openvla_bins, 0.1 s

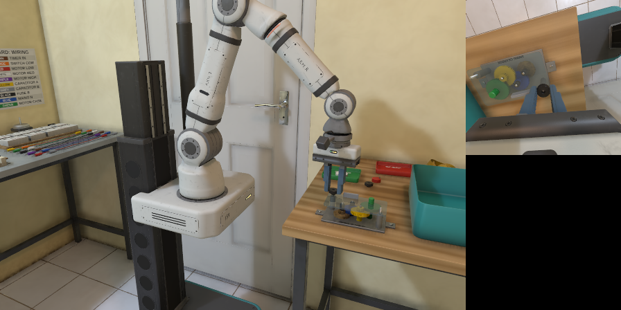R 270 88 877, 2 96 29, -82 -15 55, 23. Base. Camera 1236, -2 -96 -29

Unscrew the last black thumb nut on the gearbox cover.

128 128 128 128 87 116 1 128 128 128
